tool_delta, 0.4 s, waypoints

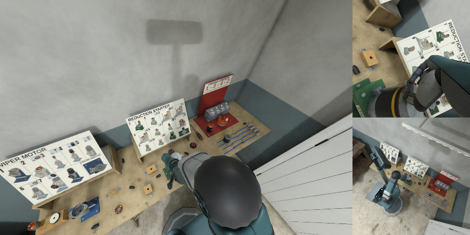R -41 745 268, 14 95 27, -72 -9 68, 0, tips 17 36 105, 19 56 108, 7 43 69. Base. Head 62 50. Camera 961, 0 77 64, 100 0 0

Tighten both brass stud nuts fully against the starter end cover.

R503497504505518523500t502507497i502492496m500501499 B500500500
